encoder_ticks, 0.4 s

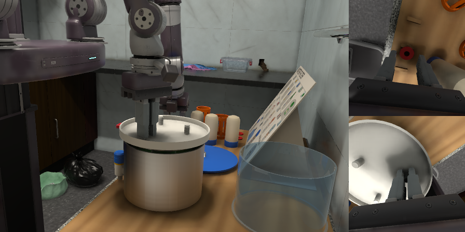R joints -9 25 32 103 -1 20 -140, 406 -136 172, 1 0 -100, -50 -86 0, 11. L joints 7 25 68 81 -79 17 -14, 345 286 55, 0 29 -96, 100 8 2, 43. Torso joints 804. Base. Camera 636 -704 375, -28 92 -27, 95 30 4
1947,2338,2407,3215,2038,2276,454,11,2123,2338,2821,2971,1155,2240,1886,43,804,0,0,2048

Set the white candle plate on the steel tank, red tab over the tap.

1947,2353,2415,3208,2042,2259,449,0,2123,2337,2821,2971,1154,2240,1886,43,804,0,0,2048
